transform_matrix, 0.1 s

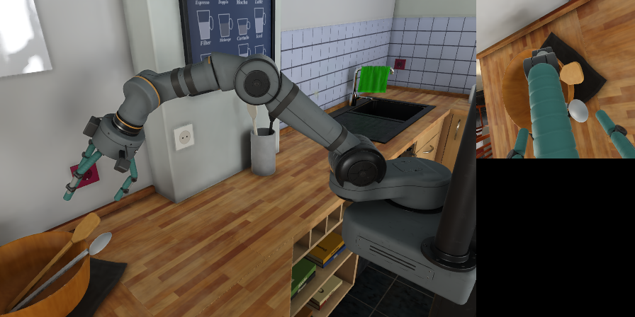R 631 545 299, 46 41 -79, 48 -86 -17, 127. Base. Camera -132 765 686, 65 -63 -42, -71 -71 -4
matrix: 0.750 0.477 0.459 0.631 0.298 -0.863 0.409 0.545 0.591 -0.170 -0.788 0.299; gripper: 0.127
base: 0.000 0.000 0.000

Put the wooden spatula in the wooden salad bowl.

matrix: 0.752 0.476 0.456 0.626 0.300 -0.863 0.406 0.541 0.587 -0.168 -0.792 0.326; gripper: 0.128
